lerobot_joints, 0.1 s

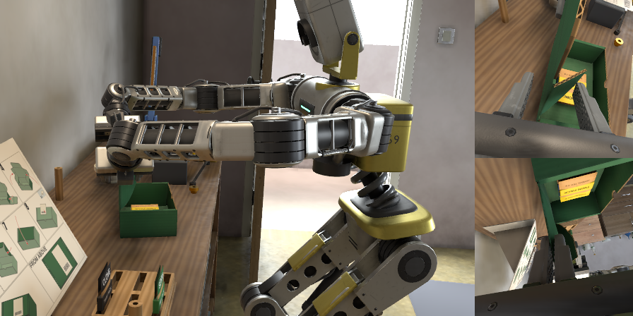R joints 80 33 -76 66 -50 72 -69, 546 -67 842, -8 82 -57, -100 -8 2, 4. L joints 96 42 -103 80 -32 52 -71, 534 82 842, 5 -82 -57, -100 -7 1, 51. Torso joints 231. Base. Camera 503 1254 1203, -18 -95 -26, -98 17 5
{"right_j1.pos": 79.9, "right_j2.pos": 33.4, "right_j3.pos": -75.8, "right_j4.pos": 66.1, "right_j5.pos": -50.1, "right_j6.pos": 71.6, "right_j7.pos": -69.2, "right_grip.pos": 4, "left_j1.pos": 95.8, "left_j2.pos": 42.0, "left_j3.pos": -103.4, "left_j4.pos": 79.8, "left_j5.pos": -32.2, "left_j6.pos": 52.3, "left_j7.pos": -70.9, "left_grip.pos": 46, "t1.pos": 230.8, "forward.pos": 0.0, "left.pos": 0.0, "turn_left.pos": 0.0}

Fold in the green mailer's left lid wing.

{"right_j1.pos": 79.8, "right_j2.pos": 33.3, "right_j3.pos": -75.8, "right_j4.pos": 66.1, "right_j5.pos": -50.1, "right_j6.pos": 71.5, "right_j7.pos": -69.2, "right_grip.pos": 0, "left_j1.pos": 95.8, "left_j2.pos": 42.0, "left_j3.pos": -103.4, "left_j4.pos": 79.8, "left_j5.pos": -32.2, "left_j6.pos": 52.3, "left_j7.pos": -70.9, "left_grip.pos": 10, "t1.pos": 230.8, "forward.pos": 0.0, "left.pos": 0.0, "turn_left.pos": 0.0}
